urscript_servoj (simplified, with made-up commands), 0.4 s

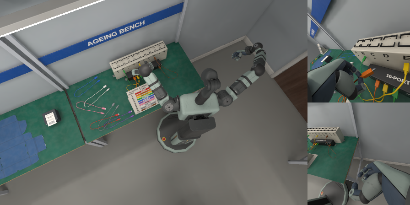R joints 140 49 -14 64 -36 -80 7, 447 -432 1146, -53 60 -60, 82 18 -54, 10, tips 14 23 91, 14 55 91, 6 37 62, -8 34 56. L joints 132 29 7 110 48 14 60, 485 429 999, 25 -4 -97, -14 -99 0, 0, tips 14 -31 90, 16 -44 91, 6 -37 53, -8 -36 47. Torso joints 827. Base. Camera -288 392 2523, 29 -6 -95, -12 -99 2
right: servoj([2.4498, 0.8530, -0.2472, 1.1101, -0.6200, -1.4002, 0.1199])
right: rq_move(223)
right: set_thumb([0.014, 0.023, 0.091])
right: set_index([0.014, 0.055, 0.091])
right: set_middle([0.006, 0.037, 0.062])
right: set_ring([-0.008, 0.034, 0.056])
left: servoj([2.3090, 0.5105, 0.1135, 1.9240, 0.8423, 0.2500, 1.0385])
left: rq_move(255)
left: set_thumb([0.014, -0.031, 0.090])
left: set_index([0.016, -0.044, 0.091])
left: set_middle([0.006, -0.037, 0.053])
left: set_ring([-0.008, -0.036, 0.047])
set_torso([0.827])
set_base([0.000, 0.000, 0.0000])

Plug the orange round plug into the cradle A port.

right: servoj([2.4509, 0.8581, -0.2491, 1.1073, -0.6212, -1.4033, 0.1175])
right: set_thumb([0.014, 0.022, 0.091])
right: set_middle([0.006, 0.036, 0.062])
left: servoj([2.3131, 0.5069, 0.1154, 1.9328, 0.8479, 0.2518, 1.0461])
left: set_thumb([0.015, -0.041, 0.085])
left: set_index([0.017, -0.035, 0.085])
left: set_middle([0.006, -0.038, 0.053])
set_base([0.014, 0.026, 0.1285])
